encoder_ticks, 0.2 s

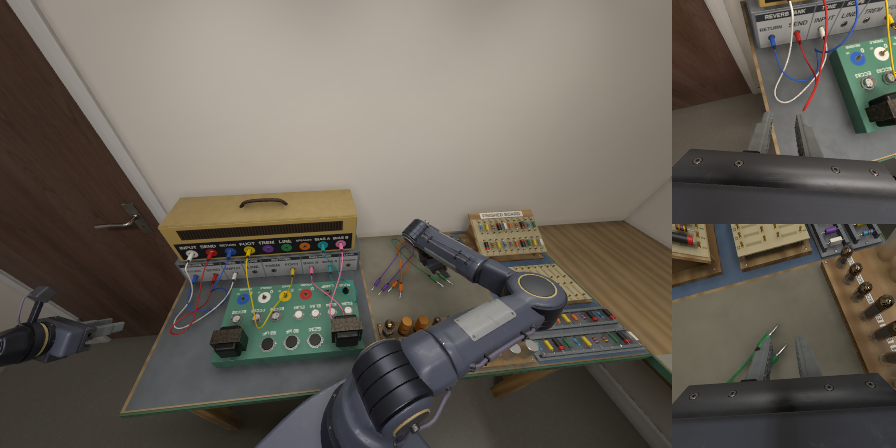R joints 108 63 86 97 -115 102 125, 166 -677 102, -45 -44 -78, -69 72 0, 28. L joints 53 64 85 87 -66 63 -24, 588 209 206, 36 -48 -80, -80 -60 0, 28. Torso joints 558. Base. Head -40 41. Camera 36 -54 760, 58 -49 -66, -64 -77 0
3281,2763,3026,3152,742,3208,3468,28,2648,2777,3014,3038,1292,2769,1773,28,558,0,0,2048,1593,2514

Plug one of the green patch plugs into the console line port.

3171,2734,2904,2987,832,3223,3578,28,2661,2779,3018,3032,1299,2775,1751,28,558,0,0,2048,1593,2514
